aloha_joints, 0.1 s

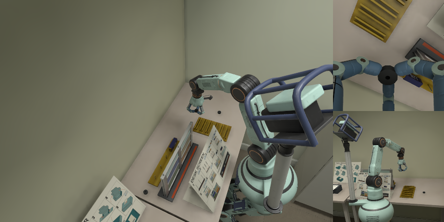R joints 36 12 103 6 57 -120, 362 -262 222, 0 -1 -100, 14 99 -1, 21, tips 0 -19 131, 16 9 131, -16 9 131. Torso joints 224. Base. Camera 213 721 1266, 24 -65 -72, -96 -27 -8
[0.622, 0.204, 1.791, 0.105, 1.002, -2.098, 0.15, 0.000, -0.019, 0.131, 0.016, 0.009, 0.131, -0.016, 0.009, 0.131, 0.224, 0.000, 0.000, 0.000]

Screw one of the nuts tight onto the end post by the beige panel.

[0.550, 0.122, 1.800, 0.096, 1.073, -2.052, 0.04, 0.000, -0.013, 0.128, 0.006, 0.004, 0.125, -0.006, 0.003, 0.125, 0.224, 0.000, 0.000, 0.000]
